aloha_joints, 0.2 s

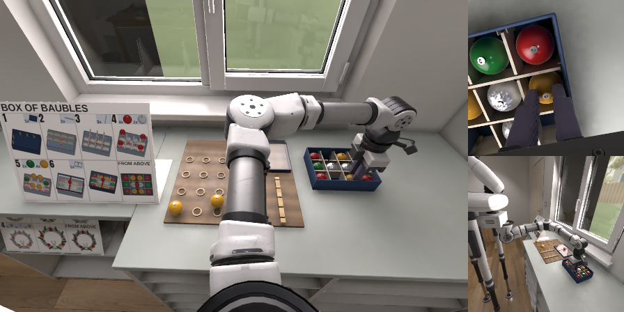R joints -20 101 96 88 80 84 9, 759 -228 56, 1 0 -100, -97 -24 -1, 15. Torso joints 546. Base. Head 16 45. Camera 248 22 560, 68 19 -71, 28 -96 0
[-0.352, 1.756, 1.678, 1.540, 1.388, 1.466, 0.157, 0.14, 0.546, 0.000, 0.000, 0.000, 0.279, 0.787]

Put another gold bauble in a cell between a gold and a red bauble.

[-0.353, 1.759, 1.675, 1.541, 1.385, 1.469, 0.158, 0.14, 0.546, 0.000, 0.000, 0.000, 0.279, 0.787]
